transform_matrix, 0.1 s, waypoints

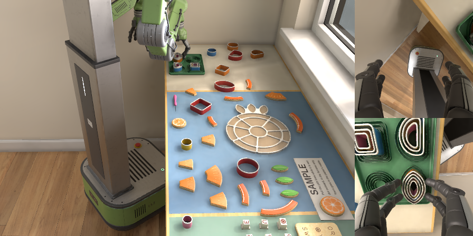R 350 22 35, 0 0 -100, -80 59 0, 50, tips 18 -34 146, 18 32 146, -18 32 146, -18 -33 147. L 239 186 67, 0 0 -100, 11 -99 0, 126, tips 18 74 147, 18 -74 147, -18 -74 147, -18 74 147. Base. Camera -647 -1241 825, 50 63 -60, 79 -61 2
right matrix: -0.595 -0.804 0.002 0.350 -0.804 0.595 -0.004 0.022 0.002 -0.004 -1.000 0.035; gripper: 0.050; thumb: 0.018 -0.034 0.146; index: 0.018 0.032 0.146; middle: -0.018 0.032 0.146; ring: -0.018 -0.033 0.147
left matrix: 0.993 0.114 -0.001 0.239 0.114 -0.993 -0.004 0.186 -0.001 0.004 -1.000 0.067; gripper: 0.126; thumb: 0.018 0.074 0.147; index: 0.018 -0.074 0.147; middle: -0.018 -0.074 0.147; ring: -0.018 0.074 0.147
base: 0.000 0.000 0.000

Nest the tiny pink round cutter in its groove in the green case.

right matrix: -0.588 -0.809 -0.006 0.350 -0.809 0.588 -0.001 0.023 0.004 0.005 -1.000 0.067; gripper: 0.053; thumb: 0.018 -0.033 0.146; index: 0.018 0.035 0.146; middle: -0.018 0.034 0.146; ring: -0.018 -0.034 0.147
left matrix: 0.993 0.114 -0.001 0.239 0.114 -0.993 -0.003 0.186 -0.001 0.003 -1.000 0.067
base: -0.001 0.000 0.000
